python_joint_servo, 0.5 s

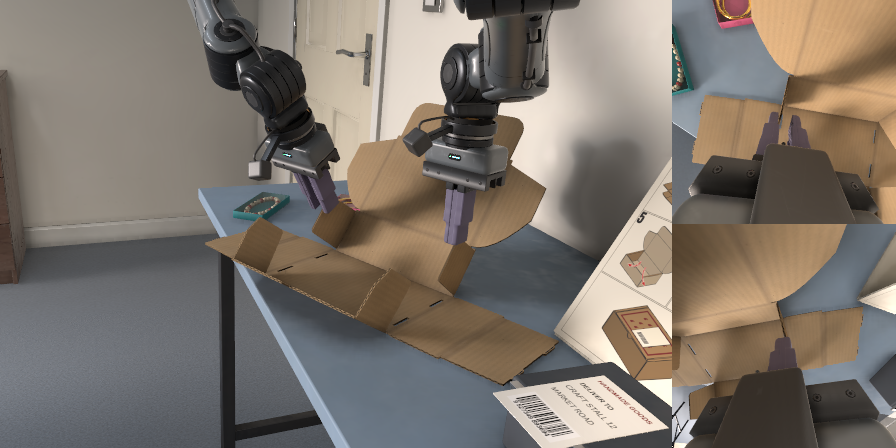R joints -4 13 -31 87 -34 -73 62, 310 -115 100, 0 0 -100, 4 -100 0, 0. L joints 33 29 -118 93 23 -64 96, 277 109 95, 50 1 -87, 3 -100 1, 17. Torso joints 701. Base. Camera -364 -551 382, 67 66 -33, 71 -70 5
right.servo_j([-0.075, 0.235, -0.533, 1.511, -0.588, -1.276, 1.090])
right.gripper.move(0.000)
left.servo_j([0.584, 0.507, -2.067, 1.624, 0.402, -1.122, 1.676])
left.gripper.move(0.017)
torso.move(0.701)
base.move(0.000, 0.000, 0.000)

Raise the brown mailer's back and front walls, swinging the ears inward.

right.servo_j([-0.098, 0.266, -0.575, 1.524, -0.550, -1.247, 1.100])
left.servo_j([0.256, 0.646, -1.498, 1.816, -0.285, -1.162, 1.811])
left.gripper.move(0.001)
torso.move(0.700)
